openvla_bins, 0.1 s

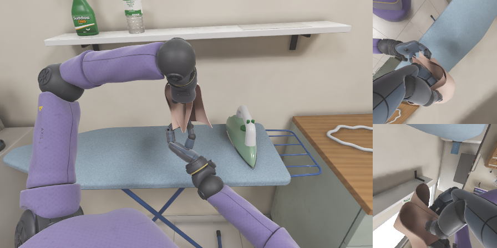R -14 -4 639, 6 -100 1, -98 -6 21, 12, tips 17 22 105, 26 50 106, 7 50 106. L -12 -113 596, 11 -47 88, -4 -88 -47, 0, tips 16 -32 107, 26 -47 108, 7 -48 108. Camera 1420, -5 -86 -51

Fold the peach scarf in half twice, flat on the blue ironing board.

128 128 128 128 128 128 7 128 131 126 128 126 126 128 127 127 128 128 128 128 128 128 0 128 128 128 128 128 128 128 128 128
